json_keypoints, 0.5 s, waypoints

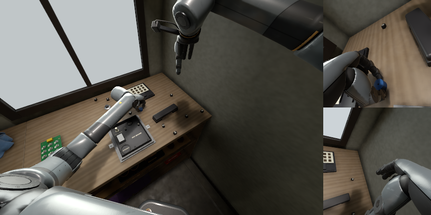R 606 36 380, 0 0 -100, 100 0 0, 96, tips 17 -13 122, 29 106 123, 6 107 125, -18 107 121. L 635 261 20, 0 0 -100, -95 31 0, 10, tips 17 -28 123, 25 -65 125, 6 -44 73, -13 -40 64. Base. Head 11 48. Camera 127 16 642, 65 13 -75, 20 -98 0
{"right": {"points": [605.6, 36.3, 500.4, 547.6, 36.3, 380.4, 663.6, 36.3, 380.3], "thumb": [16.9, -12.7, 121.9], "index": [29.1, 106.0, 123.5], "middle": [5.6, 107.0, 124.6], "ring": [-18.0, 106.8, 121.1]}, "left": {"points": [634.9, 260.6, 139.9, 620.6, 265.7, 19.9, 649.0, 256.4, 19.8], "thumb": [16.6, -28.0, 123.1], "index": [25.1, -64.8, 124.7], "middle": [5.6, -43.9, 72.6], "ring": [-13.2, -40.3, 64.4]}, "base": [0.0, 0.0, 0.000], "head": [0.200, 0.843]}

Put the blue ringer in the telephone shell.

{"right": {"points": [605.5, 36.3, 500.4, 547.5, 36.3, 380.4, 663.5, 36.3, 380.4]}, "left": {"points": [629.3, 262.1, 189.5, 619.9, 265.6, 69.5, 638.8, 259.2, 69.5], "thumb": [17.9, -34.4, 121.9], "index": [24.7, -59.3, 123.6], "middle": [5.6, -43.9, 67.4], "ring": [-13.2, -40.3, 60.1]}}
